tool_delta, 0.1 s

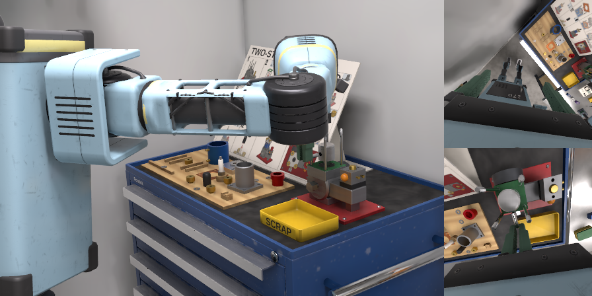R 144 437 1358, 0 100 0, 56 0 -83, 7. L -305 80 1588, 0 100 0, 93 0 -38, 110. Base. Camera 558, -2 29 96, 100 6 0

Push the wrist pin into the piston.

R500500500500500500493 L500500500 B500500500
